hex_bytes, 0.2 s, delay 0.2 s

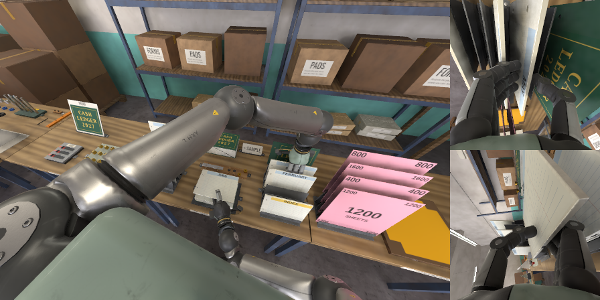R -39 700 346, -23 17 96, 4 99 -16, 0, tips 0 11 133, 23 28 147, 0 28 147, -23 28 147. L 322 584 418, 13 98 14, 21 -16 96, 20, tips 0 20 145, 23 -15 146, 0 -18 147, -23 -18 146. Base. Camera 819, 0 75 66, 100 0 0

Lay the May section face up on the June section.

7FB894826800800800FFF800800800800800800800800800800800800800800800800800800EE28007EE80080082180380081380080080D800800800800
